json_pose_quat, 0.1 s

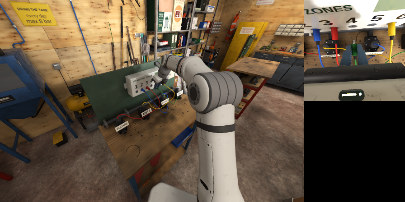R 637 344 1106, 21 35 -91, 85 -52 0, 13. Base. Head 18 38. Camera 6 177 1482, 75 24 -61, 31 -95 0
{"arm": {"position": [0.637, 0.344, 1.106], "rotation": [0.104, -0.853, -0.478, -0.182], "gripper": 0.013}, "base": [0.000, 0.000, 0.000], "head": [0.311, 0.659]}

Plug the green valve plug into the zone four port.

{"arm": {"position": [0.646, 0.360, 1.104], "rotation": [0.102, -0.854, -0.475, -0.186], "gripper": 0.000}, "base": [0.000, 0.000, 0.001]}
